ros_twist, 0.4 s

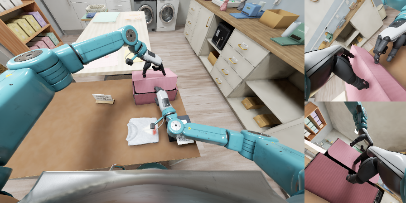R 502 -20 927, 78 28 -56, 57 6 82, 28, tips 15 17 124, 15 77 126, 6 44 75. L 579 -13 999, 8 -2 -100, -11 99 -3, 66, tips 17 7 123, 15 -104 124, 6 -44 74. Base. Head 0 54. Camera 137 0 1364, 58 0 -81, 0 -100 0

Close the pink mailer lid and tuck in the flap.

right_twist: {linear: {x: 0.011, y: 0.002, z: 0.003}, angular: {x: 0.00, y: 0.00, z: 0.00}}
right_gripper: {position: 0.029}
right_thumb: {thumb_x: 0.000, thumb_y: 0.000, thumb_z: 0.000}
right_index: {index_x: 0.001, index_y: -0.002, index_z: 0.000}
right_middle: {middle_x: 0.000, middle_y: 0.000, middle_z: 0.000}
left_twist: {linear: {x: -0.003, y: -0.001, z: -0.005}, angular: {x: 0.04, y: 0.00, z: 0.01}}
left_gripper: {position: 0.065}
left_thumb: {thumb_x: 0.000, thumb_y: 0.000, thumb_z: 0.000}
left_index: {index_x: 0.000, index_y: 0.000, index_z: 0.000}
left_middle: {middle_x: 0.000, middle_y: 0.000, middle_z: 0.000}
cmd_vel: {linear: {x: 0.000, y: 0.000}, angular: {z: 0.000}}
head: {pan: 0.00, tilt: 0.00}
